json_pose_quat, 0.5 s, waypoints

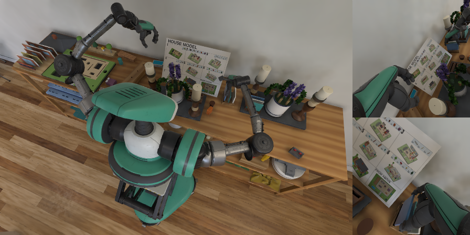R 614 -267 908, -1 11 -99, 98 21 1, 56, tips 15 -2 126, 15 95 127, 6 44 68, -10 41 61, -22 40 55. L 509 175 1201, 4 0 -100, -89 46 -4, 38, tips 15 -21 124, 24 -73 125, 6 -74 125, -10 -40 66, -22 -39 59. Base. Camera -168 -256 1815, 45 20 -87, 37 -93 -2
{"right": {"position": [0.614, -0.267, 0.908], "rotation": [0.039, -0.627, -0.777, -0.039], "gripper": 0.056, "thumb": [0.015, -0.002, 0.126], "index": [0.015, 0.095, 0.127], "middle": [0.006, 0.044, 0.068], "ring": [-0.010, 0.041, 0.061], "little": [-0.022, 0.040, 0.055]}, "left": {"position": [0.509, 0.175, 1.201], "rotation": [0.015, -0.521, 0.853, -0.012], "gripper": 0.038, "thumb": [0.015, -0.021, 0.124], "index": [0.024, -0.073, 0.125], "middle": [0.006, -0.074, 0.125], "ring": [-0.010, -0.040, 0.066], "little": [-0.022, -0.039, 0.059]}, "base": [0.000, 0.000, 0.000]}

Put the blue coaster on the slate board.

{"right": {"position": [0.577, -0.262, 0.944], "rotation": [0.073, -0.504, -0.858, -0.062], "gripper": 0.040, "thumb": [0.016, 0.018, 0.126], "index": [0.016, 0.076, 0.128], "middle": [0.006, 0.045, 0.064], "ring": [-0.011, 0.042, 0.058], "little": [-0.022, 0.041, 0.052]}, "left": {"position": [0.509, 0.176, 1.200], "thumb": [0.015, -0.020, 0.124], "middle": [0.006, -0.073, 0.125], "ring": [-0.010, -0.041, 0.066], "little": [-0.021, -0.039, 0.059]}}
